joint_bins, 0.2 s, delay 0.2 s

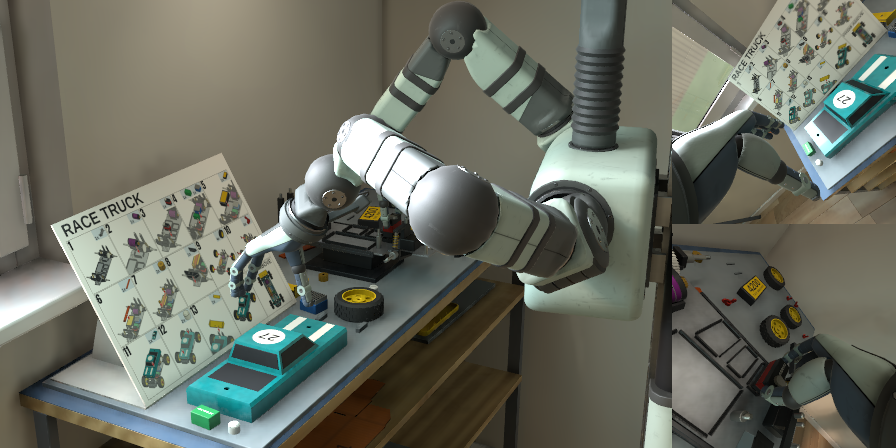R joints 140 -11 -9 112 27 -34 88, 436 -346 110, -1 0 -100, -21 -98 0, 22, tips 13 15 104, 13 61 105, 5 38 53, -9 36 47. L joints 151 63 52 129 65 -1 -37, 444 258 213, 1 0 -100, -98 18 -1, 81, tips 13 10 103, 18 -89 104, 3 -89 105, -11 -90 102. Torso joints 674. Base. Camera -19 1421 772, 29 -89 -35, -95 -30 -1

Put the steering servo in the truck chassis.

128 128 128 128 128 128 128 22 128 128 128 128 128 128 128 128 128 128 128 128 128 128 128 128 128 128 128 255 128 128 128 128 128 128 128 128 128 128 128 128 128 128 128 128
